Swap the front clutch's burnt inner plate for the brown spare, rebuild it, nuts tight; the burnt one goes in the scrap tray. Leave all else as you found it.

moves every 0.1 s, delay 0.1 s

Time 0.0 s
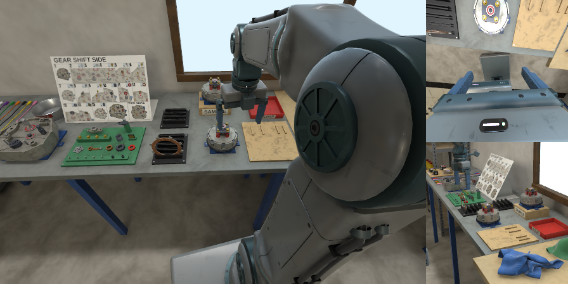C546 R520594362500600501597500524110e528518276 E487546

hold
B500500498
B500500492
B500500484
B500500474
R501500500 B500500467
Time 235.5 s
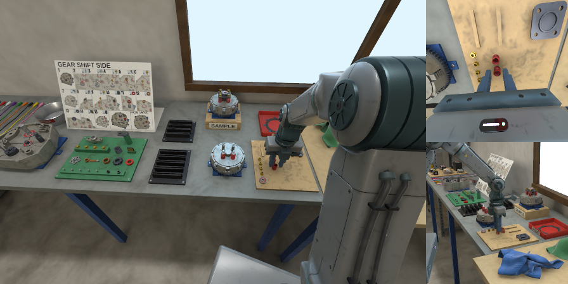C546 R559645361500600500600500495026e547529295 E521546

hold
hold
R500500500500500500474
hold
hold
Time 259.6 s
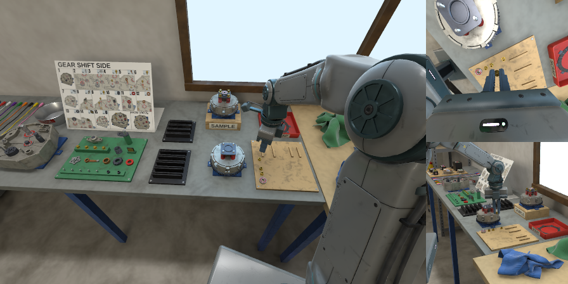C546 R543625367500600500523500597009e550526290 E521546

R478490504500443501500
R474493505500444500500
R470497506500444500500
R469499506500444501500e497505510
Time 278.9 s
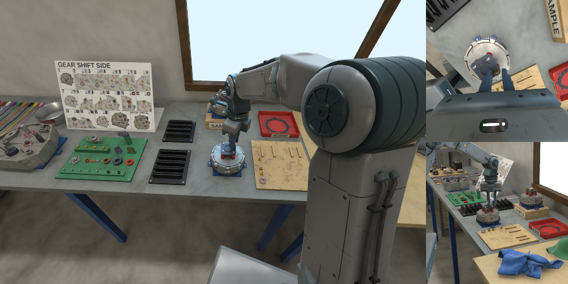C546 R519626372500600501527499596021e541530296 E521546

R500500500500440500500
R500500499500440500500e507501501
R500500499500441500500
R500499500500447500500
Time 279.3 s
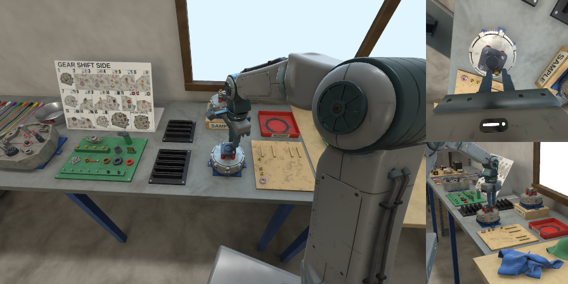C546 R519626372500600501442499582021e545530297 E521546

R501499500500456500479
R500500500501474500500
hold
R500500500500499500500
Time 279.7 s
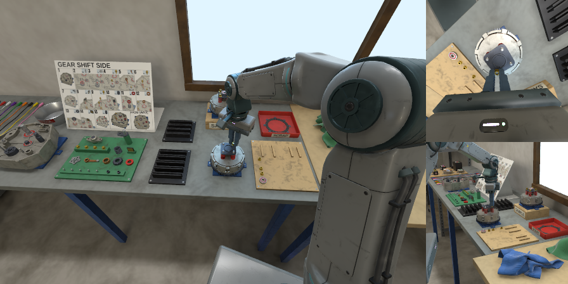C546 R519626373500600502414499551009e547530297 E521546

R500500500499504500500
R500500500500525500500
R500501500500548500500
R500500500500558500500
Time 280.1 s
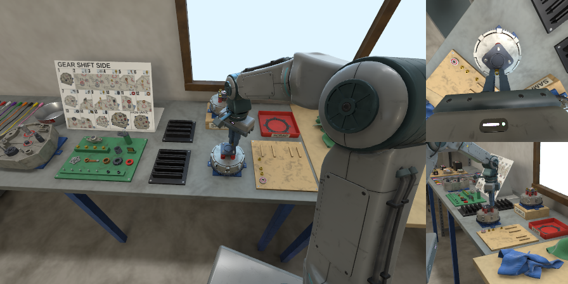C546 R519626373500600501438499578009e546530297 E521546

R500500500500560500500
R500500500500560501500
R500500500500560501500
R499500500500560500500
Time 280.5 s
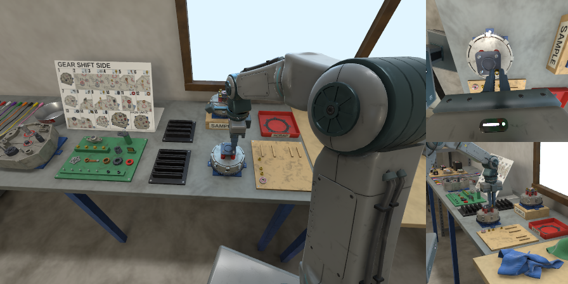C546 R519626372500600501522499598009e541529295 E521546

R499500501500560500500
R499500501500560500500
R500500501500560501500
R500500501500560501500
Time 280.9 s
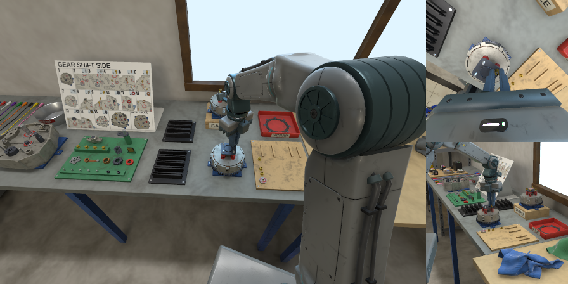C546 R519626372500600501590500544009e537529295 E521546

R500500501500560500500
R500500501500560500500
R500500501500560500500
R500500501501560500500e486500497
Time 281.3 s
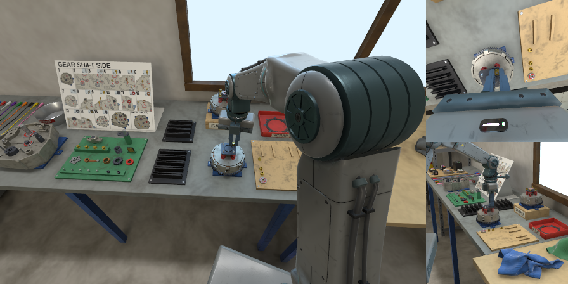C546 R519626372500600500591500458009e533529294 E521546

R500500501501561500500
R501500501500561500500
R501500501500560500500
R501500501500560500500
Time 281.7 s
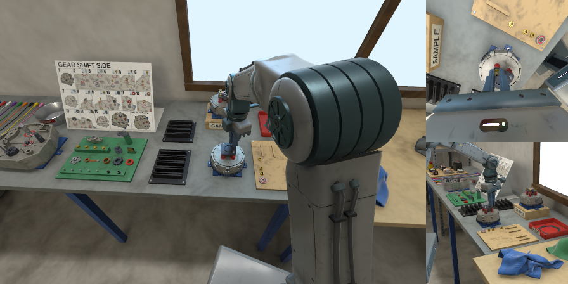C546 R518626372500600501524501403009e528530293 E521546

R501499501500560500500
R501499501500560500500
R501499501500559500500
R501499501500553500500
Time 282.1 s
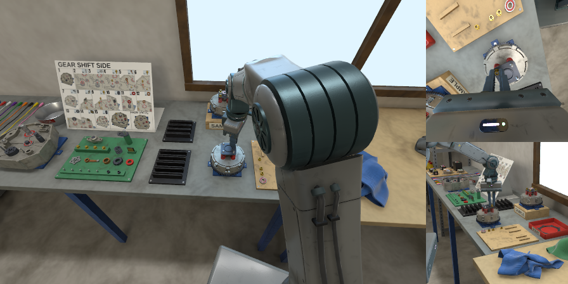C546 R518626372500600501440500420009e523531292 E521546

R501499501500544500500
R501499500501526500500
hold
hold
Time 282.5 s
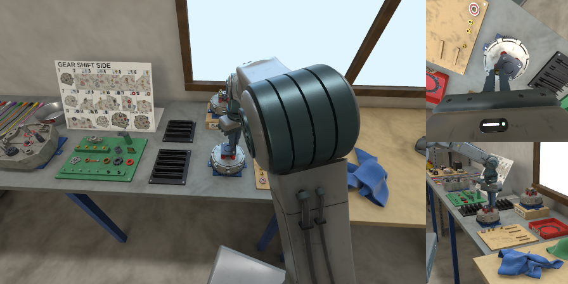C546 R518626372500600501413500451009e520531291 E521546

hold
R501499500500500500512
hold
hold
hold
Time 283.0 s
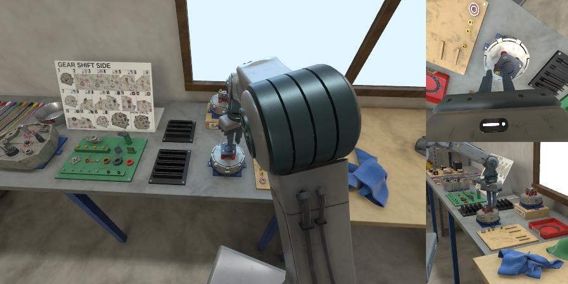C546 R519626373500600501413500452021e521531291 E521546

R499500500500486500500
R500500500500463499500
R500500500500446499500
R500500500500441500500
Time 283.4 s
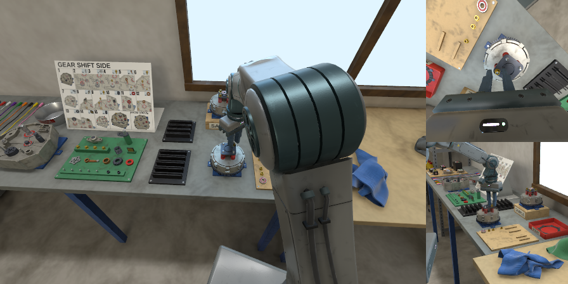C546 R519626373500600501435501424021e524531292 E521546

R500500500500440500500
R500500499500440500500
R500500499500440500500
R500500500500440500500e507500502
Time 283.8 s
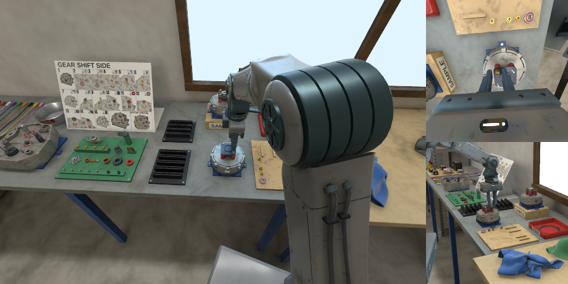C546 R519626372500600501518501402021e529530293 E521546

R500500500500440499500
R500500500500440499500
R501500500500440500500
R501500500500440500500
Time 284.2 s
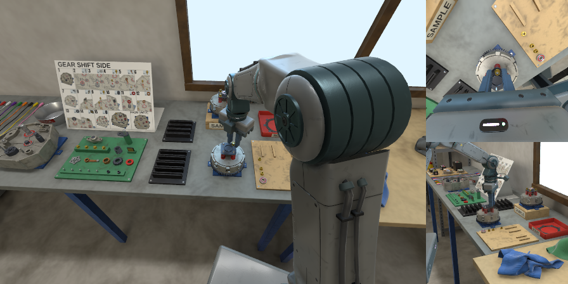C546 R519626372500600501588500453021e533529293 E521546

R500500500500440500500
R500500500500440500500
R500500500500440500500
R500500500500440499500
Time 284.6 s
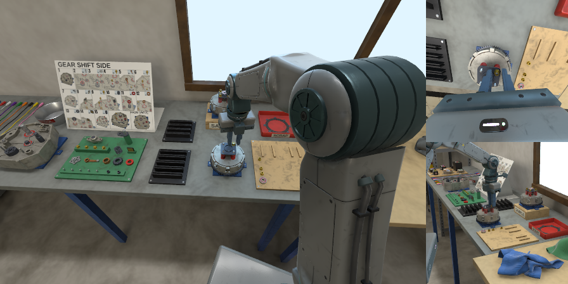C546 R519626373500600501592500539021e537529294 E521546

R500500499500440499500
R500500500500440500500
R500500500500440500500
R500500500500440500500
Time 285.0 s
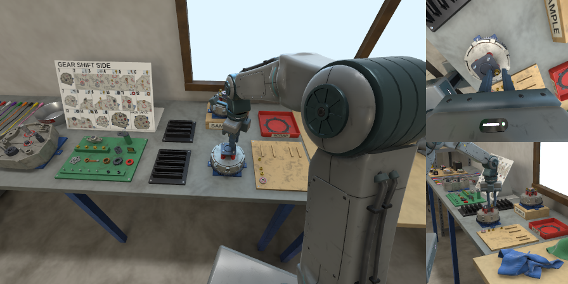C546 R519626373500600501527499596021e542530296 E521546

R500500499500440500500
R501500500500440500500
R500500500500443500500
R500500500501450500500e506500501
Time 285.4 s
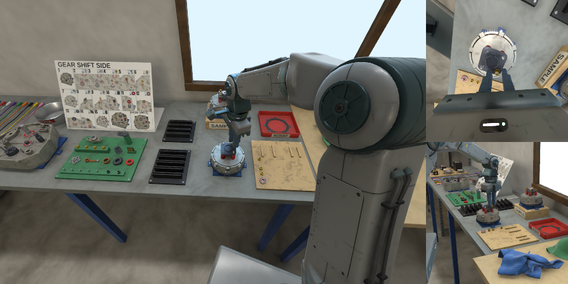C546 R519626372500600501443499582021e547530297 E521546

R500500500501465500479
R500499500500484500500
hold
hold
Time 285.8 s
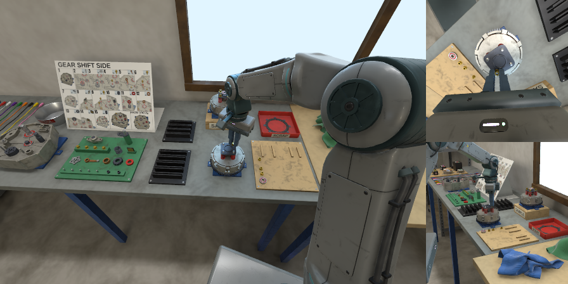C546 R519626372500600501414499551009e548530297 E521546

R500500500500513500500
R500500500500535500500
R500500500500551500500
R500500500500556500500
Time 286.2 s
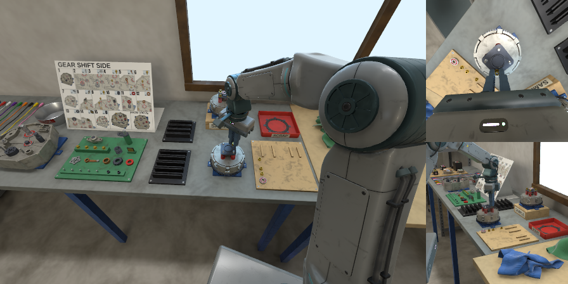C546 R519626372500600501436499577009e545530297 E521546

R500500500500557500500
R500500500500557500500
R500500500500557500500
R500499500500557500500
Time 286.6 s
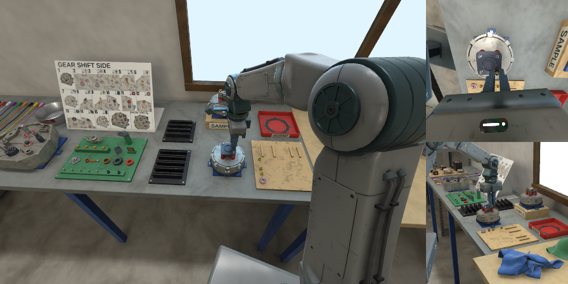C546 R519626372500600501515499599009e541529295 E521546

R500499500500557501500
R500499500500557501500
R500499500500557500500
R500499500500557500500
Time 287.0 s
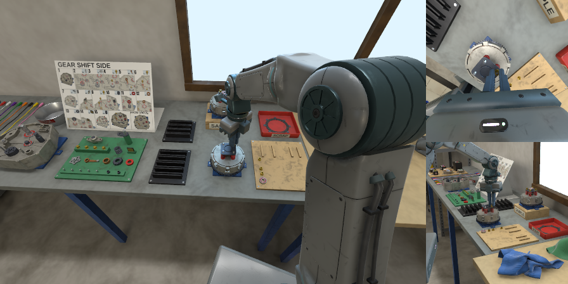C546 R519626372500600501584500554009e537529294 E521546

R500499500500557500500
R500499500500557501500
R500499501500556501500
R500499501500556500500e487501497
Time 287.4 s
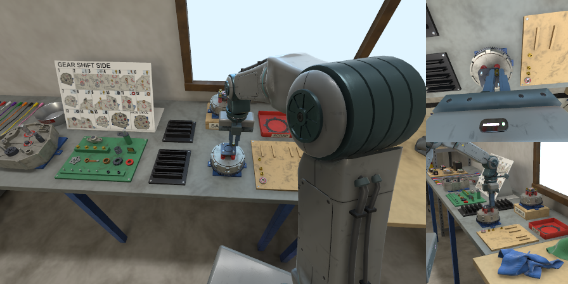C546 R519626372500600501596500473009e533529294 E521546

R500499501500557500500
R500499501500557500500
R500499501501557500500
R500499501501557500500
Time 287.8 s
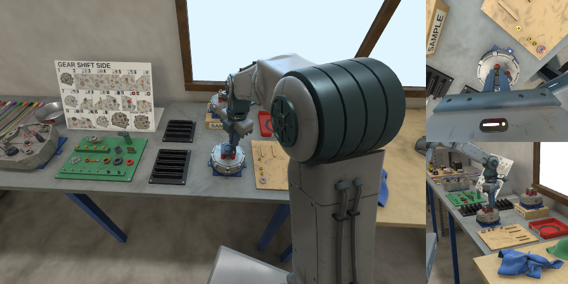C546 R519626372500600501544500410009e528530293 E521546

R500499501501553500500
R500499501500545501500
R500499501500532501500
R500499501501515500500
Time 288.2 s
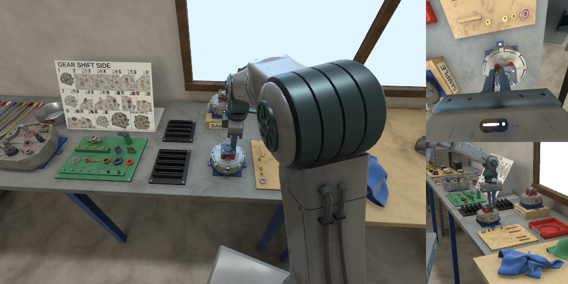C546 R519626372500600500475500403010e525530292 E521546

hold
hold
R501499501500500500511
hold
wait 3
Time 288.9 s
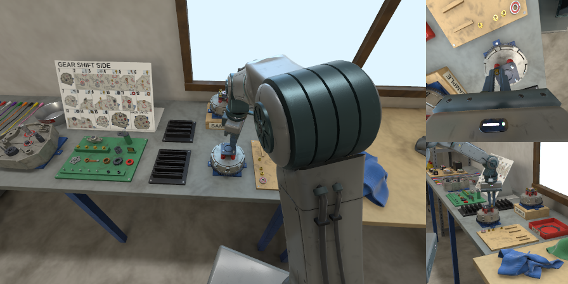C546 R518626372500600501467501406010e525530292 E521546

hold
hold
R500500499
R500499499
R500494499500499500500
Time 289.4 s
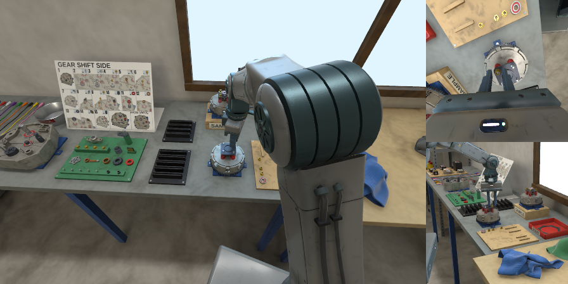C546 R519626373500600501467501406021e525530292 E521546

R502489499500496500500
R508491495500488500500
R517496489500478500500
R529499482500464500500
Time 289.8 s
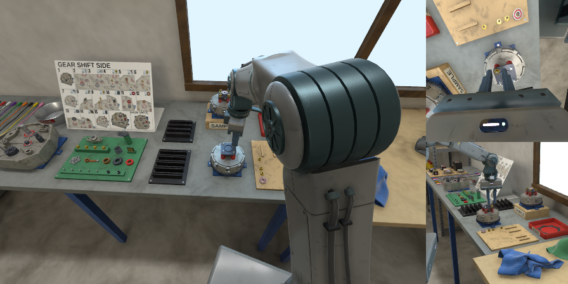C546 R522622370500600501484501401021e528528289 E521546

R538499476500453501500
R541501474499447500500
R539505475499445500500
R532513479499445500500
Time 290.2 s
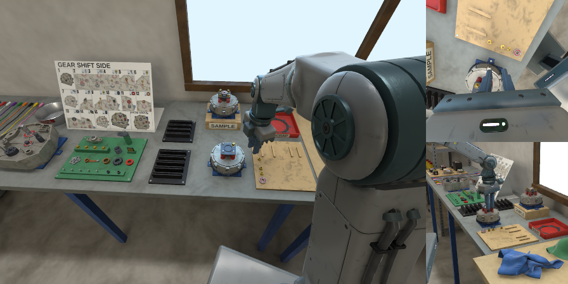C546 R539623360499600500556501417021e539524282 E521546

R526522484500445500500
R515534491500446500500
R505541497500451499500
R501536500500468499500
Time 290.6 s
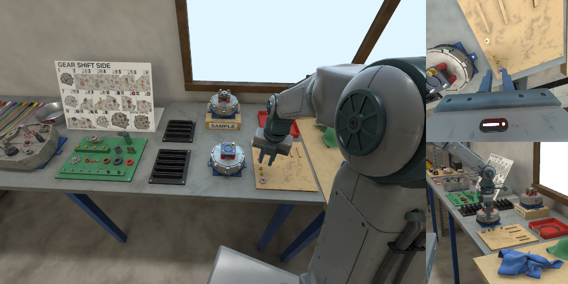C546 R546637355500600500598500480021e542525285 E521546

R500526500500484500500
R500513499e496504509
R500504500
hold
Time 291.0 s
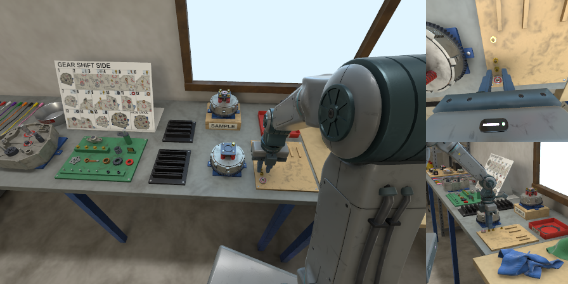C546 R546644355500600500600500495021e541527290 E521546

hold
R500505500
R500511500
R500513500500501500500
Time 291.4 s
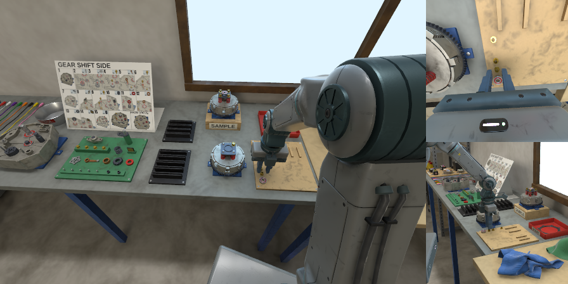C546 R546646355500600500600500494021e541527291 E521546

R500511500
R500506500
hold
hold
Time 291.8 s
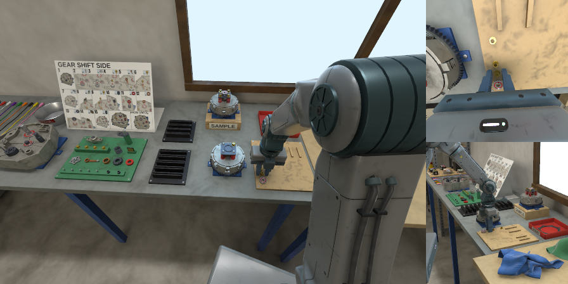C546 R546649355500600500600500494021e541528293 E521546

R500500500500501500479
hold
R500500500500500500500
hold
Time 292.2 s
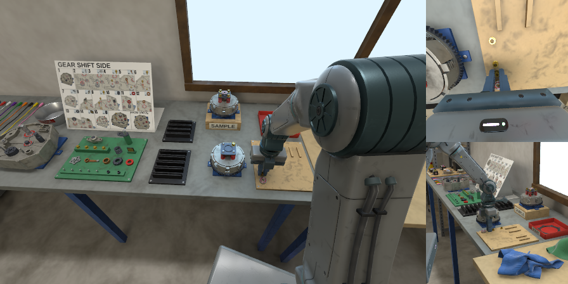C546 R546649356500600500600500493009e541528293 E521546

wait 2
R500491500500494500500
R500482500500486500500
R501473500500471500500
R500468500500457500500
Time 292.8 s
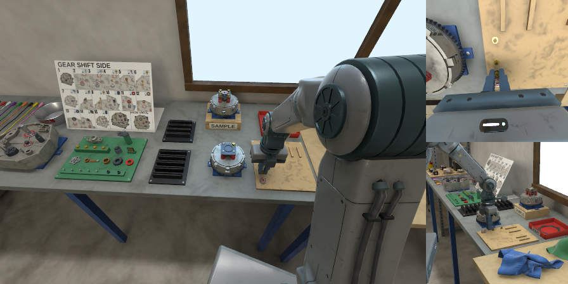C546 R546644355500600500600500508009e542526289 E521546

R499466500500450500500
R498468500500448500500
R494472502499448500500
R490476503499448500500
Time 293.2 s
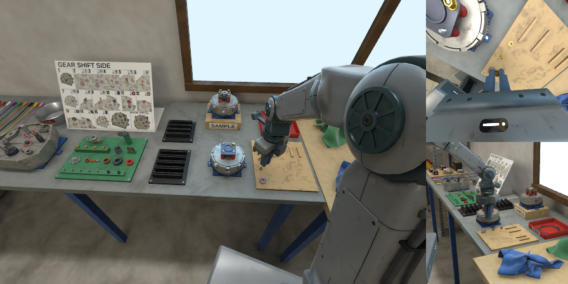C546 R545630356500600500568499573009e546523281 E521546

R484482504500448500500
R480486504500448500500
R476491505500448500500
R472495507500448501500
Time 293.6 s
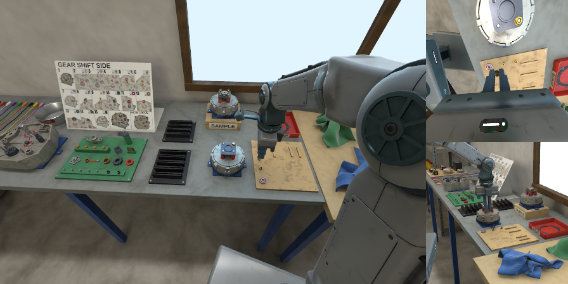C546 R538622357501600500497500600009e546523280 E521546

R469498507500448501500
R467499507500448500500
R466500507500448500500
R466500508500448501500e493505512
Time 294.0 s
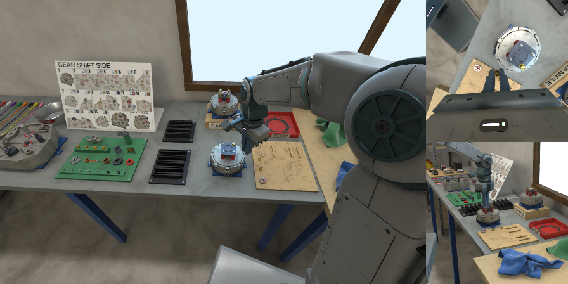C546 R524622360501600500428500569009e544524284 E521546

R468500508500450501500
R470500506501455500500
R479502504501468500500
R489504502500482501500
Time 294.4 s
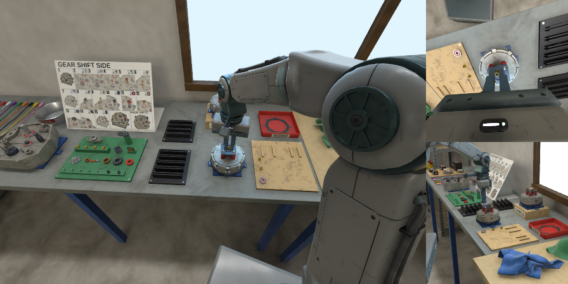C546 R511622363501600501400501507009e542526289 E521546

R496503502500493501500
R499501501500498500500
hold
hold
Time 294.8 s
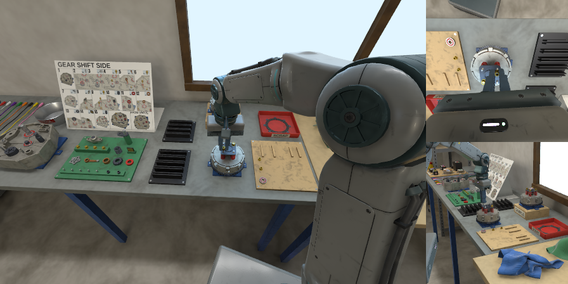C546 R509623364500600501400500496009e542527290 E521546

R500501499
R500502499
R500504499
R500506500
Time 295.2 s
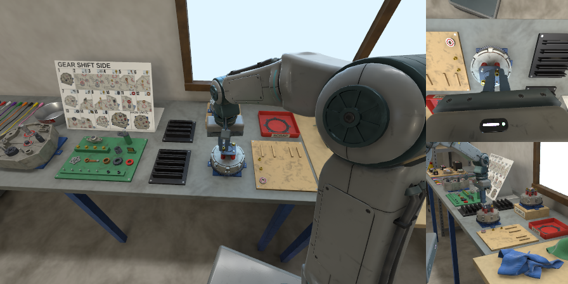C546 R509624363500600501400500496009e542527291 E521546

R500506500
R500506500500504500500
R500503500500523500500
R500502500500544500500
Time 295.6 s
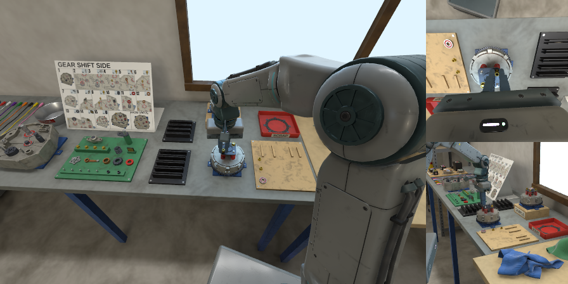C546 R509626364500600501400500510009e541527291 E521546

R500502501500554501500
R500502501500557501500
R500501501500557500500
R500501501500557500500
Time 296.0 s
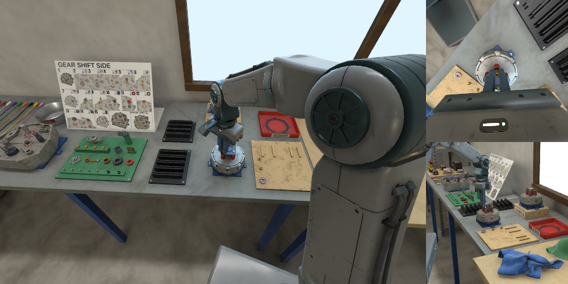C546 R509626364500600501439499579009e538527290 E521546

R500501501500557500500
R500501501500558500500
R500501501500557501500
R500501501500557501500
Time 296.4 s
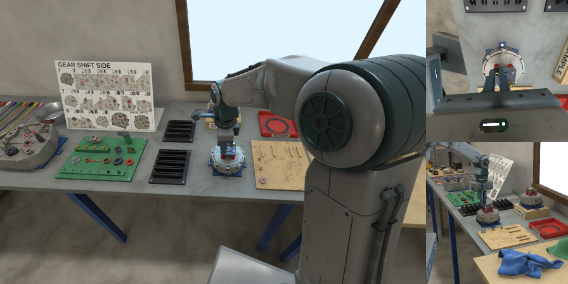C546 R509626364500600501518499598009e535527289 E521546

R500501501500557500500e489500497
R501501501500557500500
R501501501500557500500
R501501501500557500500
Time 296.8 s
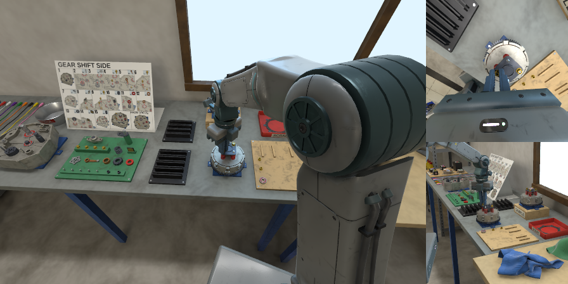C546 R509626364500600501585500552009e531527288 E521546

R501501501500556500500
R501501501501556500500
R501501501501557500500
R501501501500557501500
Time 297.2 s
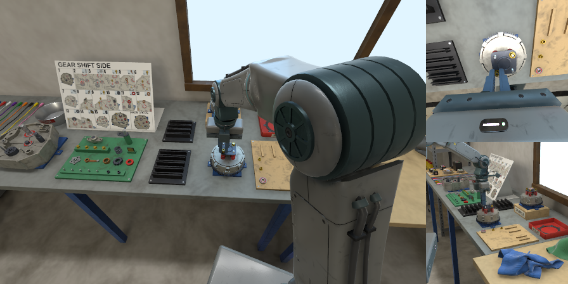C546 R509626364500600501596500471009e528527287 E521546

R501501500500557501500
R501501500500556500500e488501496
R501501500500556500500
R500501500501557500500
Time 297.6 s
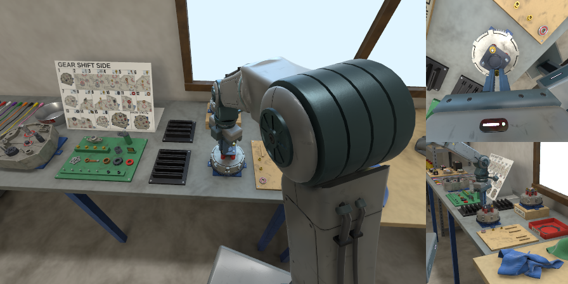C546 R509626364500600501543501410009e524528286 E521546

R500500500500557500500
R500500500500556500500
R500500500500556500500
R500500500501555500500
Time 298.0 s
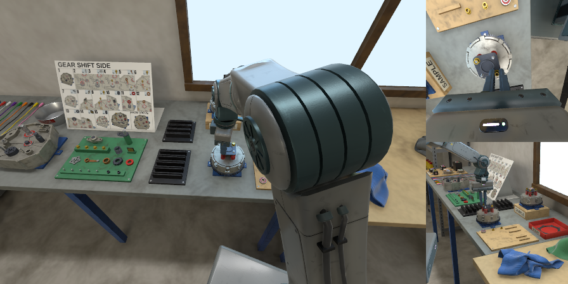C546 R509626364500600501461501408009e520529285 E521546

R500500500501548500500
R500500500500538501500
R500500501500522500500
R500500501501508500500
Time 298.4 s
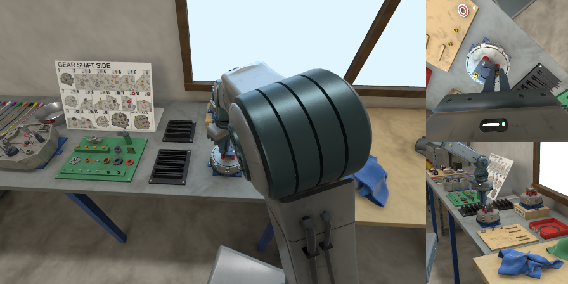C546 R509626363500600501418501442009e517529284 E521546

hold
hold
R500500501500500500512
hold
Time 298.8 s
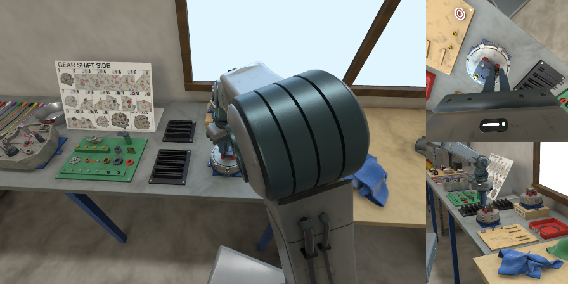C546 R509626364500600501417501444014e516529284 E521546

hold
hold
R500500499500495500500
R500500500500475500500
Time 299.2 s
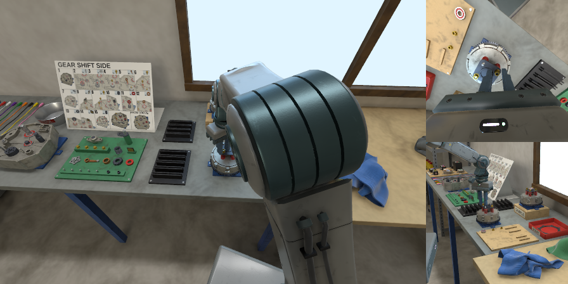C546 R509626364500600501419501442021e517529284 E521546

R500499501500453500500
R500499501500442500500e509498502
R500500500500440500500
R499500499500440500500
